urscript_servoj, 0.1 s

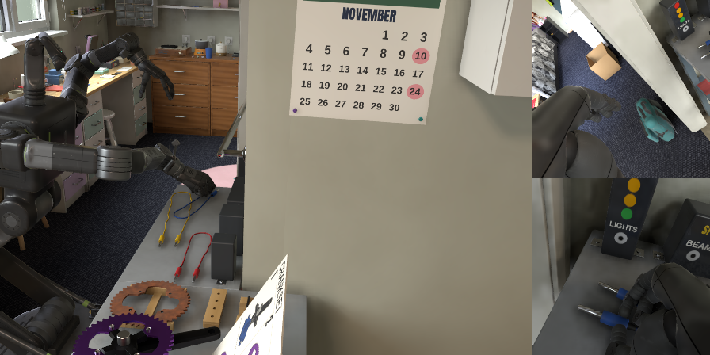R joints 95 5 -104 90 -144 64 -59, 556 133 842, 18 40 -90, 98 -17 12, 2, tips 18 34 107, 18 58 108, 6 44 74, -10 41 66, -22 39 60. L joints 53 115 -8 122 112 -80 26, 314 394 1130, 0 0 -100, -100 0 0, 96, tips 15 12 123, 21 -106 124, 4 -106 125, -13 -107 122, -28 -104 102. Torso joints 216. Base. Camera 895 -1562 1578, -6 93 -36, 100 8 4
servoj([1.6549, 0.0861, -1.8229, 1.5634, -2.5160, 1.1230, -1.0253]) # right
rq_move(249) # right
set_thumb([0.018, 0.034, 0.107]) # right
set_index([0.018, 0.058, 0.108]) # right
set_middle([0.006, 0.044, 0.074]) # right
set_ring([-0.010, 0.041, 0.066]) # right
set_little([-0.022, 0.039, 0.060]) # right
servoj([0.9309, 2.0004, -0.1373, 2.1299, 1.9569, -1.3886, 0.4571]) # left
rq_move(0) # left
set_thumb([0.015, 0.012, 0.123]) # left
set_index([0.021, -0.106, 0.124]) # left
set_middle([0.004, -0.106, 0.125]) # left
set_ring([-0.013, -0.107, 0.122]) # left
set_little([-0.028, -0.104, 0.102]) # left
set_torso([0.216])
set_base([0.000, 0.000, 0.0000])

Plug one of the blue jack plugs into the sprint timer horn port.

rq_move(255) # right
set_thumb([0.020, 0.049, 0.098]) # right
set_index([0.021, 0.044, 0.099]) # right
set_middle([0.006, 0.044, 0.072]) # right
set_ring([-0.010, 0.041, 0.064]) # right
set_little([-0.021, 0.039, 0.057]) # right
set_base([0.000, 0.000, 0.0001])
